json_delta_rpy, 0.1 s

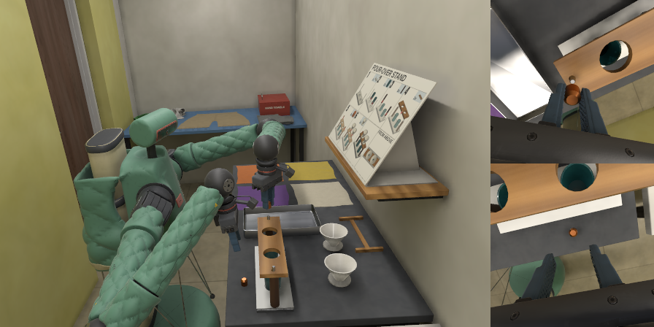R 393 -518 988, 18 -1 -98, -7 -100 0, 47. L 513 -355 1025, 0 0 -100, -71 -71 0, 21. Base. Camera 398 -1450 1626, 4 93 -38, 100 -6 -6

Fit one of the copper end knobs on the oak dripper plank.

{"left": {"position": {"x": 0.3, "y": -0.4, "z": -2.5}, "grip": 0.00}}
